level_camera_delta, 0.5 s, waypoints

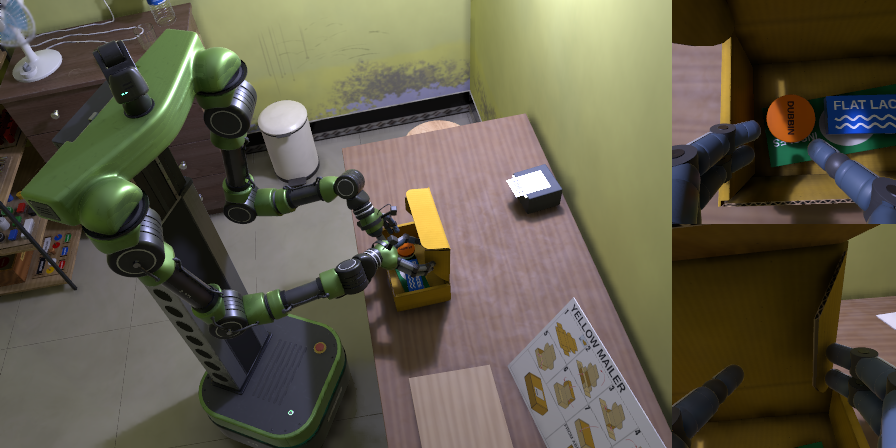R 22 1422 1027, 94 31 13, 14 0 -99, 65, tips 0 -41 145, 12 41 147, -12 40 147. L -68 1489 1146, 45 89 9, 2 9 -100, 40, tips 0 28 145, 12 -27 147, -12 -31 148. Base. Camera 2339, -12 77 63, 99 16 0

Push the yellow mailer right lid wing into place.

R442500476500499500499t500500500i500498500 L499499500500500500499t500500500i500500500m500503499 B500500500
